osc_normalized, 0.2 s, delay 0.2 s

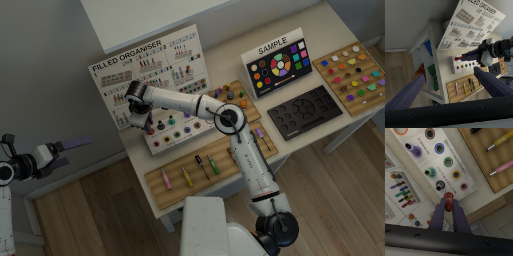R 602 -188 102, 0 0 -100, -57 82 0, 18. L 607 65 262, 9 -67 -74, -21 -74 64, 128. Base. Camera 105 -12 1284, 30 -23 -92, -62 -78 -1

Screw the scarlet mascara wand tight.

[0.000, 0.000, -0.025, 0.001, -0.001, -0.362, 1.00, 0.000, 0.000, 0.000, 0.000, 0.000, 0.000, -1.00, 0.000, 0.000, 0.000]
